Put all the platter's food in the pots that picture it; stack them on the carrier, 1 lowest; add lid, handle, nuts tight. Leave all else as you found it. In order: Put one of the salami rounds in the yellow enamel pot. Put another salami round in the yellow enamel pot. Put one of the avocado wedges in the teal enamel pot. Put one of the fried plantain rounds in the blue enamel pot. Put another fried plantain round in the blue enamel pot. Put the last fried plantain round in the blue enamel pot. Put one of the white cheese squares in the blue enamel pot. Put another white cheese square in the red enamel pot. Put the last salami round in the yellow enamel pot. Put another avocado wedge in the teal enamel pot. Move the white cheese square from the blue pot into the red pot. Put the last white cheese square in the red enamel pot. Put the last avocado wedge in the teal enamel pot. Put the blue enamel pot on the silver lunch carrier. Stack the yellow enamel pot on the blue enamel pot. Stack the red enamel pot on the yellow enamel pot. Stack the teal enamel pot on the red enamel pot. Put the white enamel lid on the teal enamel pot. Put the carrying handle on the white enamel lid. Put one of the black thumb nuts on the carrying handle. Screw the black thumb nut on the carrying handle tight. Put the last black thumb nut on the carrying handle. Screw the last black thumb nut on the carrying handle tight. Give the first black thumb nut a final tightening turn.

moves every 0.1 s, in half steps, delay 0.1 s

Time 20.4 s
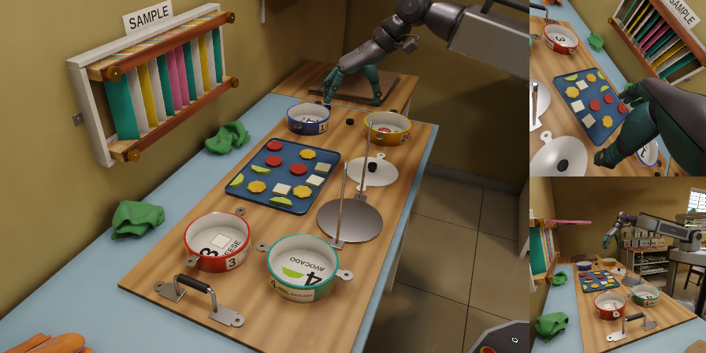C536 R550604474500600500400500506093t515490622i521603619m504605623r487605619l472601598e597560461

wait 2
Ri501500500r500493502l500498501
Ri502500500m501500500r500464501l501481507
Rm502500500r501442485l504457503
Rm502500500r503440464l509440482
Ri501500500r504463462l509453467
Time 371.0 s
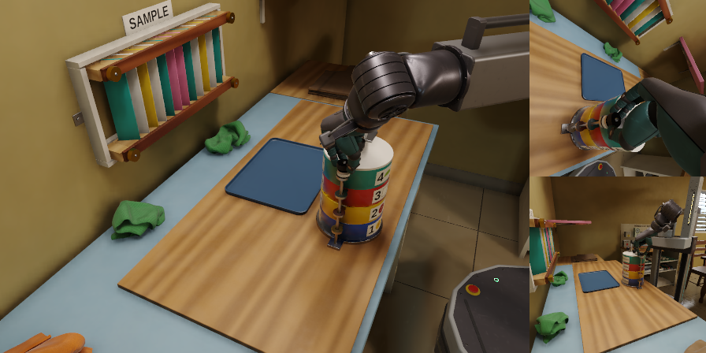C536 R535604405522597508468500595017t513531621i524563623m507563623r492529564l483531556e560556385

Rt509513496i498495499
Rm499495498
hold
Rt507509497i499496499m499496498r500500499
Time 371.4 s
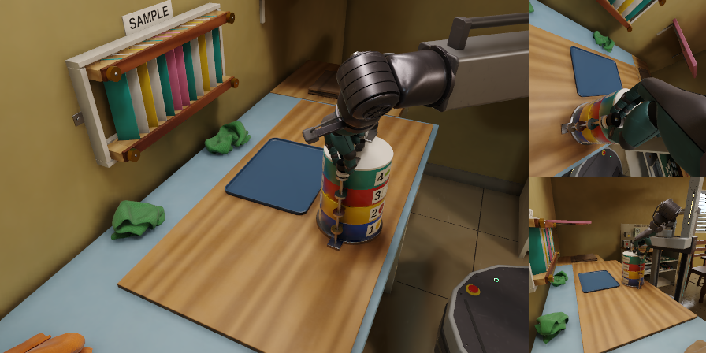C536 R535604405524597506474500596018t513531622i523564623m506563623r492529564l483531556e557555385

Rt502503499i500499499m500499499l500500501
R499500501500500500500t500499500i501500500m501500500r500500499l500500499
Ri500501500m501501500r499500500l501500500
R499500501500490500500t501499500i500501500r499500500l501500500
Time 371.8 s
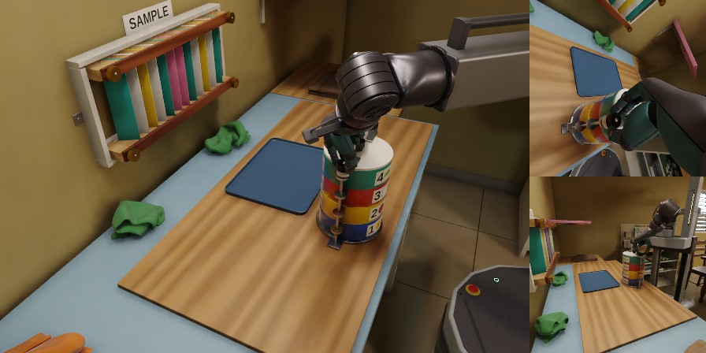C536 R535604405523597506473500596020t512529622i524565623m507564623r492529564l483531556e557555385

R499500499499452499500i500501500m500501500r500501500l500500501
R500500497499410499500t501497500i500503500m500503500r501500500
R501498499499390501500t501497500i500504500m500504500r500500499
R503498497499384501500t500497500i500503500m500504500
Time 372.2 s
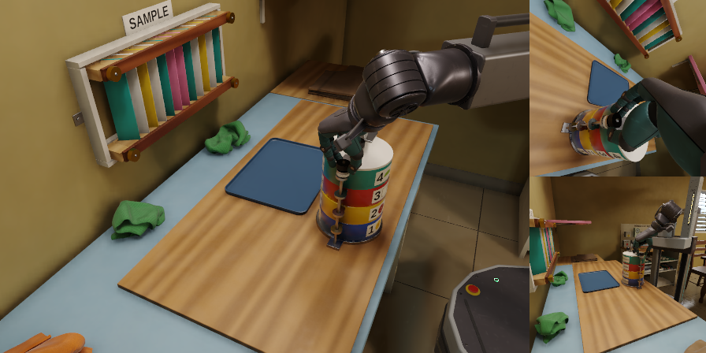C536 R535604404518597517427501568026t513527622i524568623m507568623r492529565l483531556e572555389

R504500499499384501500t501499500i500501500r500500503l500500502
R504500502499384501500m500501500r500501506l500499506
R504500502497384503500t502500500l500500510
R505498503496384501500t501502500m499498500r499502510l500502512
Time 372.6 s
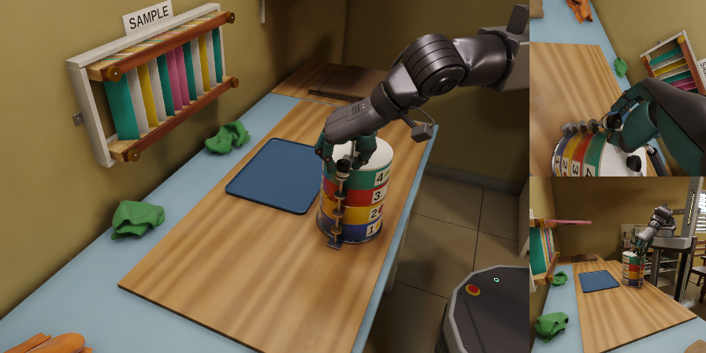C536 R535604404499597525401502488029t514526622i524569623m507570623r492530570l483530562e586556406

R504498504496384501500t501505500i500497500m499495500
R501500507497392503500t500504500m500495500
R498502507497432503500t499504500i500497500m500495500
R496502504496474501500t499498500i500497500l500500501
